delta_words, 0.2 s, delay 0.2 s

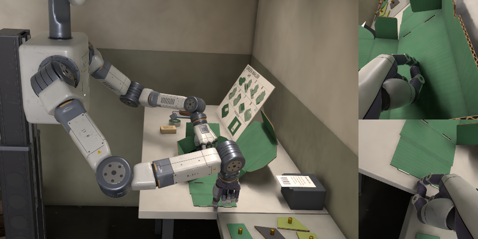R 162 719 1128, -4 97 -26, 15 26 95, 0, tips 32 78 94, 29 110 121, 5 40 64, -10 38 59, -22 38 55. L 136 737 1541, 10 99 -3, -35 7 93, 0, tips 32 -78 94, 29 -110 121, 5 -40 64, -10 -38 59, -22 -38 55. Base. Camera 745, 2 35 94, 100 -5 0

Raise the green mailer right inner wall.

R down 11 away 11 tipaway 3i500500500m500500500r500500500l500500500 L down 7 away 2 tipaway 2 tipleft 1t500500500i498510504m500501500r500500501l500500500 B500500500
